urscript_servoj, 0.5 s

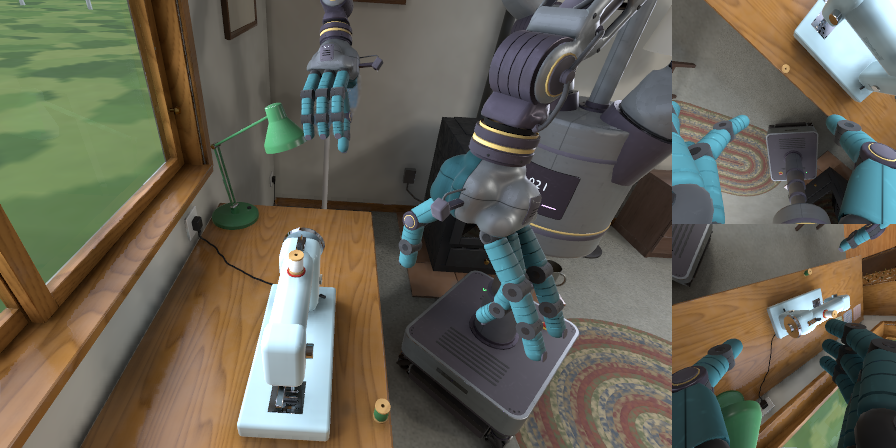R joints 40 21 8 111 25 36 -85, 640 -408 423, 37 43 -83, 77 36 53, 142, tips 0 -89 232, 37 81 234, 0 81 234, -37 81 234. L joints -24 52 -20 87 -7 40 102, 791 53 338, 11 -1 -99, -6 -100 0, 136, tips 0 90 232, 37 -164 206, 0 -75 235, -37 -164 206. Torso joints 279. Camera 1262 237 768, -58 -58 -57, -73 68 5
servoj([0.7000, 0.3599, 0.1401, 1.9409, 0.4422, 0.6262, -1.4851]) # right
rq_move(76) # right
set_thumb([0.000, -0.089, 0.232]) # right
set_index([0.037, 0.081, 0.234]) # right
set_middle([0.000, 0.081, 0.234]) # right
set_ring([-0.037, 0.081, 0.234]) # right
servoj([-0.4172, 0.9064, -0.3522, 1.5198, -0.1164, 0.6990, 1.7755]) # left
rq_move(83) # left
set_thumb([0.000, 0.090, 0.232]) # left
set_index([0.037, -0.164, 0.206]) # left
set_middle([0.000, -0.075, 0.235]) # left
set_ring([-0.037, -0.164, 0.206]) # left
set_torso([0.279])

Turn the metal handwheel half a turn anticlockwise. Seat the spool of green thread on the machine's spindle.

servoj([1.1384, 0.6214, 0.4374, 2.0476, 1.1492, 0.6054, -1.9305]) # right
rq_move(89) # right
set_thumb([0.000, -0.083, 0.232]) # right
set_index([0.037, 0.079, 0.234]) # right
set_middle([0.000, 0.079, 0.234]) # right
set_ring([-0.037, 0.080, 0.234]) # right
servoj([-0.3991, 0.9825, -0.3632, 1.5746, -0.1292, 0.4599, 1.7639]) # left
rq_move(130) # left
set_thumb([0.000, 0.072, 0.232]) # left
set_middle([0.000, -0.053, 0.235]) # left
